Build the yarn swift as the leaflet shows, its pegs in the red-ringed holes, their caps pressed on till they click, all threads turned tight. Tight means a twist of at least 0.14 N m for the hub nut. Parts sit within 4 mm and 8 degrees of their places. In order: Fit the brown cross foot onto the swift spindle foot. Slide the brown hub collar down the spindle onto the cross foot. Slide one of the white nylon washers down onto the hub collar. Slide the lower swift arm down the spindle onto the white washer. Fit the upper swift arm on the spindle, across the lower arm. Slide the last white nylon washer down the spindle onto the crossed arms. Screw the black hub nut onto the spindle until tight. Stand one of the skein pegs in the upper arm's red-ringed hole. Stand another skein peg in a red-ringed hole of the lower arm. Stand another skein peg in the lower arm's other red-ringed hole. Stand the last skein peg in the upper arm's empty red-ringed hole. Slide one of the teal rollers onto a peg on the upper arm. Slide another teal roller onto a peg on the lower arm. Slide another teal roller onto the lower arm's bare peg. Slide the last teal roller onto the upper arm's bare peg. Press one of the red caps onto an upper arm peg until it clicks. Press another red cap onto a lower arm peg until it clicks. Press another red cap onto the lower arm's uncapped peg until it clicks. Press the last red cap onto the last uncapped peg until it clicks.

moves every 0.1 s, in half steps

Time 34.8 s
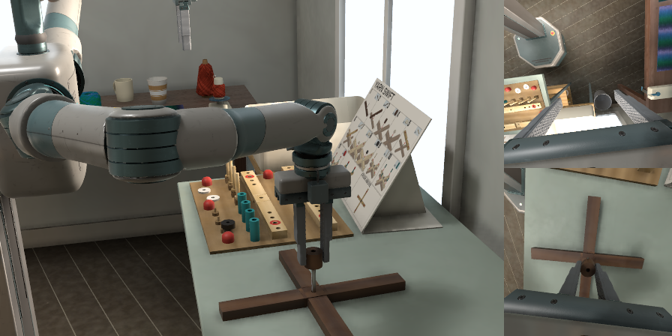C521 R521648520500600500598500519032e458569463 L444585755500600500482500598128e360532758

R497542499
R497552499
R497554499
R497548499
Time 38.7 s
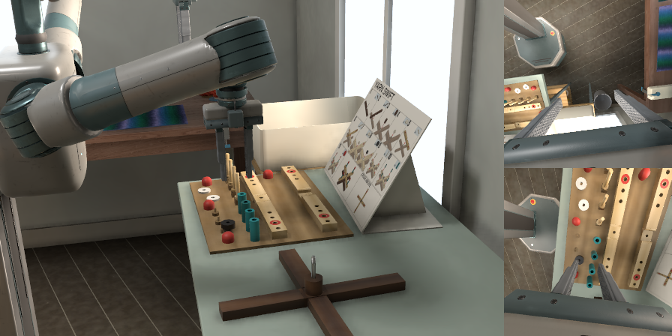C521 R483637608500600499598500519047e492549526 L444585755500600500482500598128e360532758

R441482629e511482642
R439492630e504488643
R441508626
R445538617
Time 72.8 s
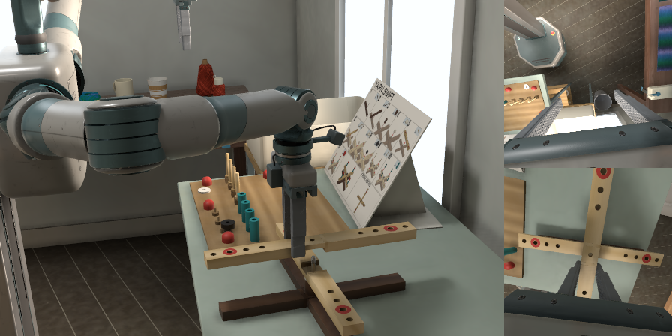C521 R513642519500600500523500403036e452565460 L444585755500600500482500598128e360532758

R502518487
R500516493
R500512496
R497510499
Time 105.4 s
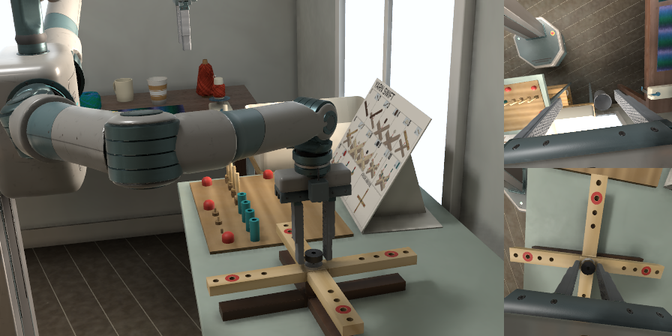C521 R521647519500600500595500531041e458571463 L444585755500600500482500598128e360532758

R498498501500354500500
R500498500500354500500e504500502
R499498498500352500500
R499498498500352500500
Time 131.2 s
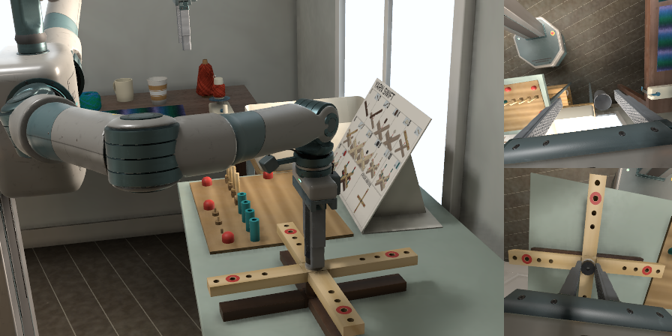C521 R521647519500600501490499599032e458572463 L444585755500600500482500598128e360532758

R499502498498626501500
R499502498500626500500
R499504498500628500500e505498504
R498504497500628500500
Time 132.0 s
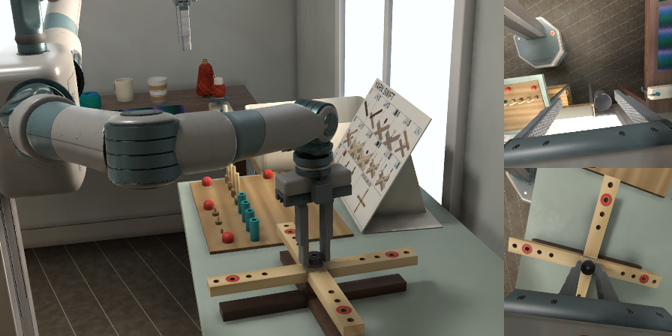C521 R522647519500600500594500534031e458571463 L444585755500600500482500598128e360532758

R497506499500588500500
R499506498500550500500
hold
R499506498500508500500
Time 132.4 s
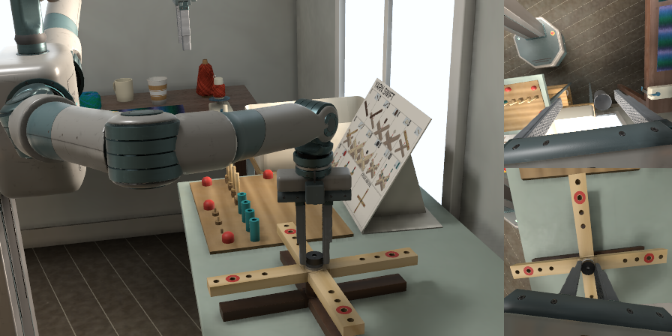C521 R522647519500600500600500497031e458571463 L444585755500600500482500598128e360532758

hold
hold
hold
R499506498500514500500
R499506498500526500500
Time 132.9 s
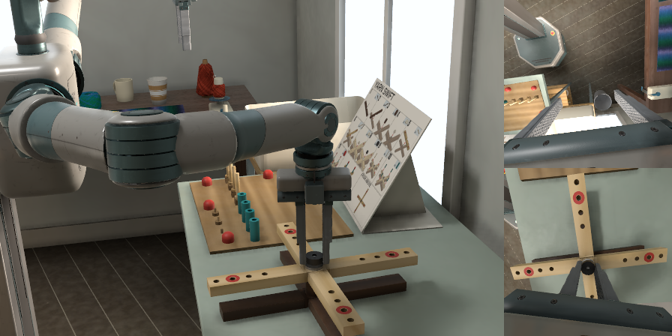C521 R522647519500600500600500496031e458571463 L444585755500600500482500598128e360532758

R499506498500524500500
R499506498500516500500
hold
hold
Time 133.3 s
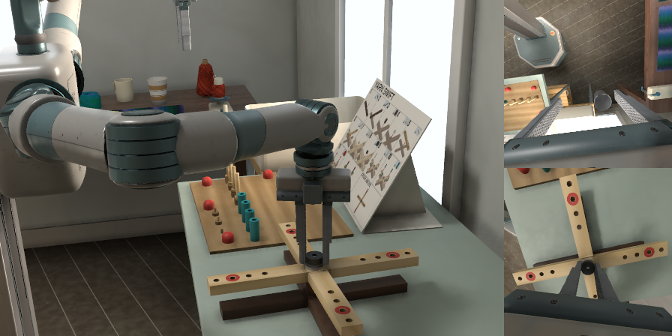C521 R522647519500600500599500485031e458571463 L444585755500600500482500598128e360532758

hold
R498506497500502500515
hold
hold
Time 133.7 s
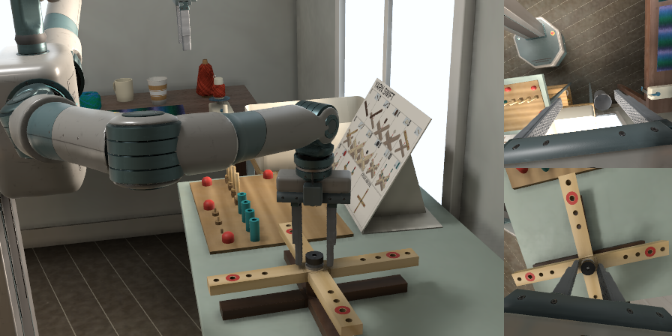C521 R522648519500600500599500484046e458571463 L444585755500600500482500598128e360532758

hold
R497492502
R497476502
R495458507
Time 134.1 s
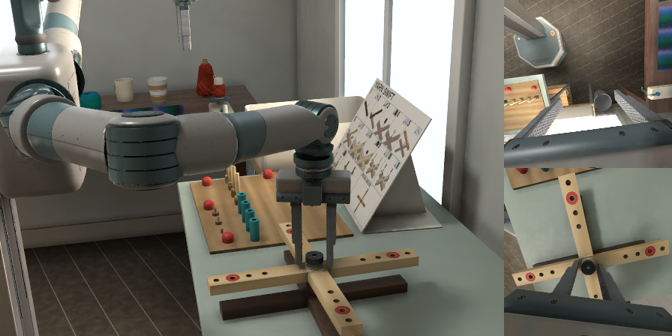C521 R521648519500600500599500484046e458571463 L444585755500600500482500598128e360532758

R488450535500498500500e509472511
R476454567500494500500
R466466601500492500500
R459480621500490500500
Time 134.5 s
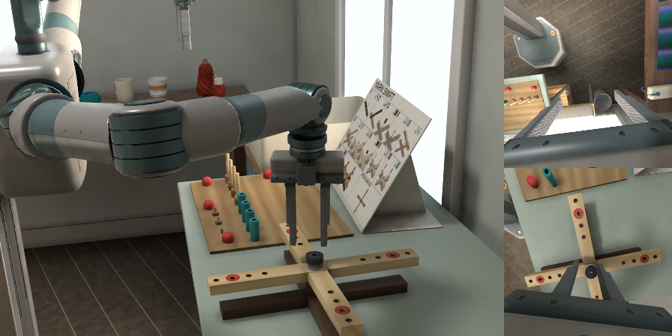C521 R519641527500600500599500486046e461567466 L444585755500600500482500598128e360532758

R457488629500488500500
R456492632500488500500e561476566
R454492633500488500500e563472572
R454492633503488501479e562470580
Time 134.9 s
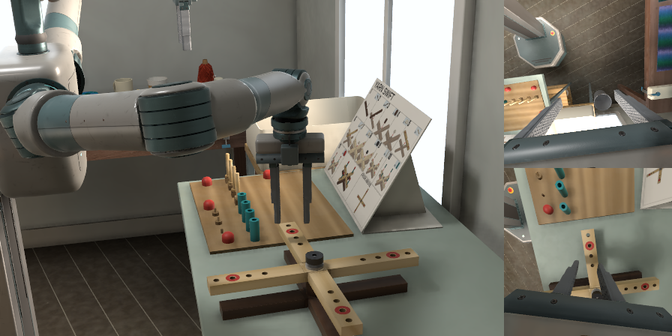C521 R512639549501600499600499492046e470563476 L444585755500600500482500598128e360532758

R452492632503488501500
R453492631503488501500
R453492631500488500500
R454492633500488500500e560476608
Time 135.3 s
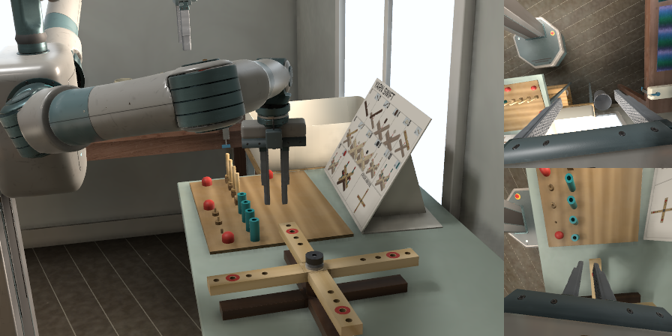C521 R506638567501600499600499498025e480559490 L444585755500600500482500598128e360532758

R454492633501488502500e557474618
R454492633503488501500
R455492630503488501500
R453492631502488499500
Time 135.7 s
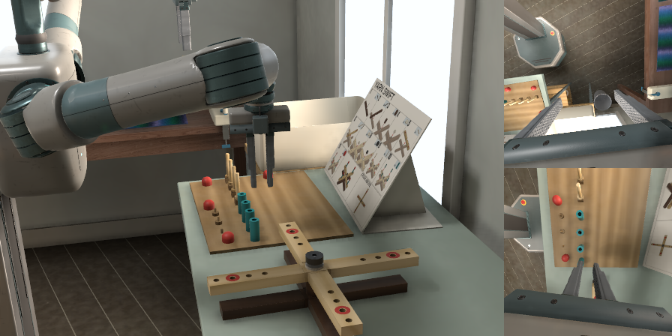C521 R499637589500600499600500505025e488555509 L444585755500600500482500598128e360532758

R453492631502488499500
R453492631500488500500e529484634
R455492630501488502500e522486633
R455492630503488501500
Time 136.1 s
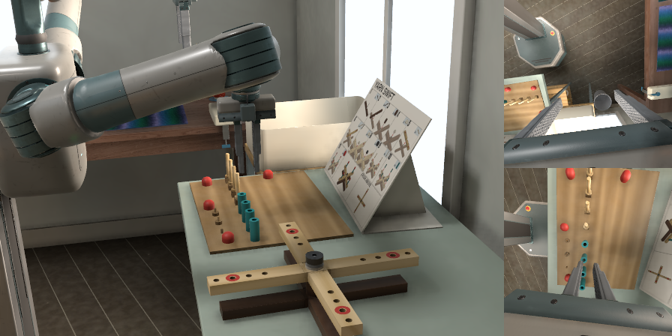C521 R491636613500600499599500513025e494552531 L444585755500600500482500598128e359532758

R457496625503488501500
R461502613502490499500
R471516582
R481528548
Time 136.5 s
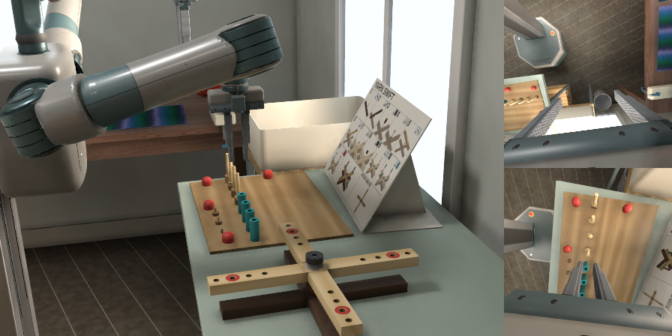C521 R484636632500600499598500518025e495552550 L444585755500600500482500598128e359532758

R490528519
hold
hold
hold
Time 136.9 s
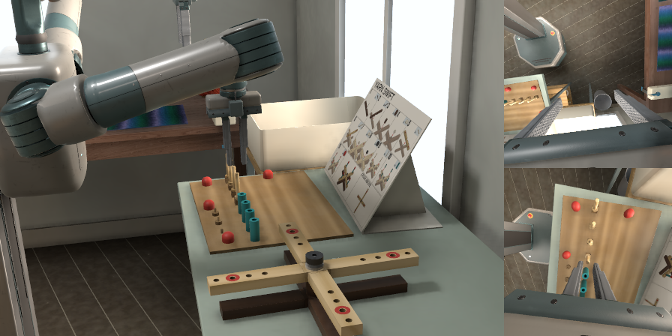C521 R484640635500600500598500518025e495554553 L444585755500600500482500598128e360532758

hold
R499512498
R499524498
R498536497
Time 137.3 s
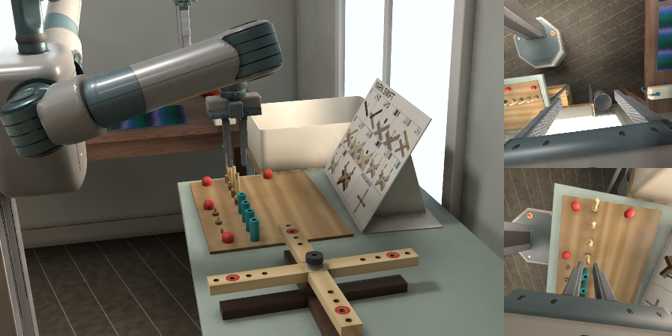C521 R484641635501600500598500519025e496555553 L444585755500600500482500598128e359532758

R498538497
R499538498
R499536498
R497534499e504518507
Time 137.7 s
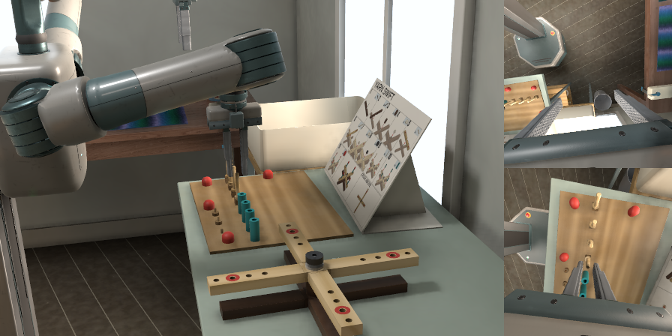C521 R484647635500600500598500519025e497559554 L444585755500600500482500598128e359532758

R497532499e504518507
R499524498e503514505
R498516497e502510503
hold
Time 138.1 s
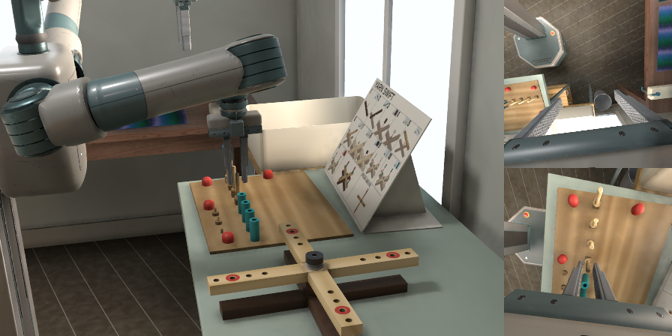C521 R483652635500600500598500519025e497561555 L444585755500600500482500598128e359532758

hold
hold
R499498498500500500475
hold
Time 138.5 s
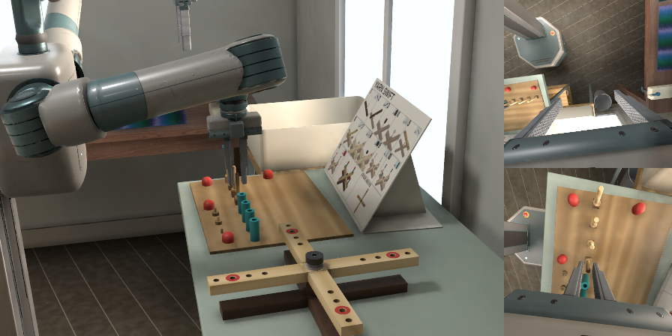C521 R483653635500600500598500519009e497561555 L444585755500600500482500598128e359532758

hold
hold
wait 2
R499476498
R500452496
